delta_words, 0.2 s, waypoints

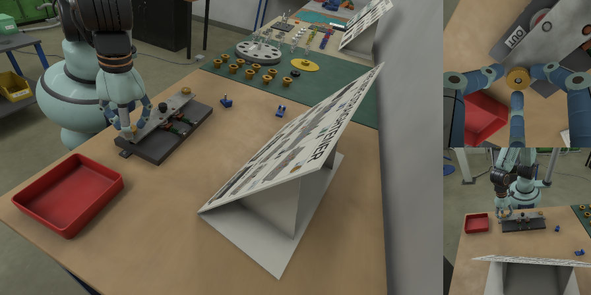R -176 356 419, 0 100 0, 97 0 -24, 37, tips 0 -26 147, 23 14 146, -23 14 146. Base. Camera 423, 8 68 73, 99 -12 0

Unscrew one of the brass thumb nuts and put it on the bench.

R down 1 cw 51 close 1t500501500i499500500m500500500 B500500500
